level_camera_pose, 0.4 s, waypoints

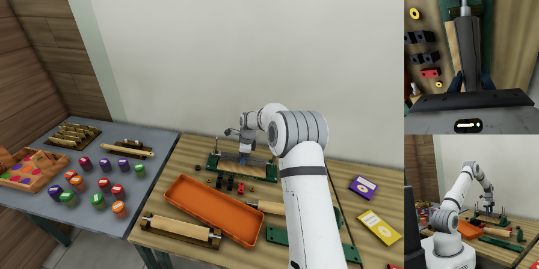R 197 660 619, 0 100 -1, 24 1 97, 41. Camera 727, 0 63 77, 100 0 0
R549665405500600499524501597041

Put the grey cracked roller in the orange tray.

R548630403500600499526501597032
